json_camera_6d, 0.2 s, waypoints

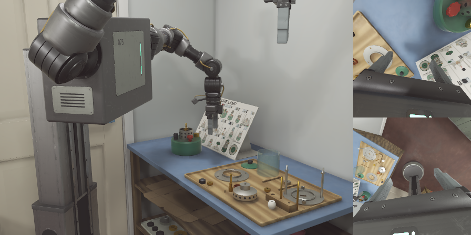R 242 -184 888, 2 97 23, -28 23 -93, 110. L 169 53 1817, 2 97 23, 30 -23 93, 98. Base. Camera 639, -2 -97 -23
{"right": {"position": [0.242, -0.184, 0.888], "rotation": [0.959, 0.049, -0.280, -0.284, 0.227, -0.932], "gripper": 0.110}, "left": {"position": [0.169, 0.053, 1.817], "rotation": [-0.954, -0.053, 0.295, 0.300, -0.230, 0.926], "gripper": 0.098}, "base": [0.000, 0.000, 0.000]}

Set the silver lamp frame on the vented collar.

{"right": {"position": [0.243, -0.183, 0.888], "rotation": [0.959, 0.050, -0.280, -0.283, 0.227, -0.932], "gripper": 0.110}, "left": {"position": [0.209, 0.065, 1.765], "rotation": [-0.968, -0.041, 0.247, 0.249, -0.232, 0.940], "gripper": 0.098}, "base": [0.000, 0.000, 0.000]}
